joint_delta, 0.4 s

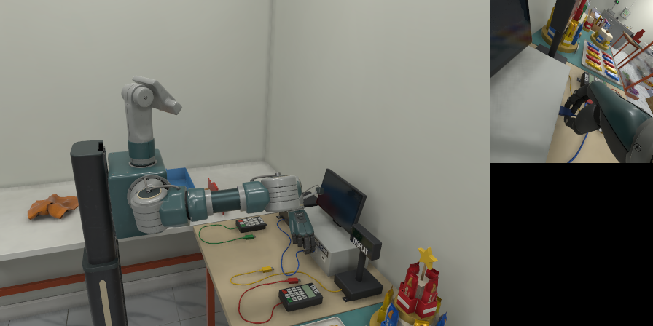R joints 97 14 -117 80 -96 101 -15, 578 -86 60, 13 -2 -99, -14 -99 0, 10, tips 14 34 124, 25 60 125, 6 58 124, -10 43 56, -22 42 51. Torso joints 637. Base. Camera 14 -1052 825, 30 88 -38, 95 -31 2

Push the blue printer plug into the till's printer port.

R498496501486498496492490t503519493i498489496m500492496r500500500l500500500 B500500500
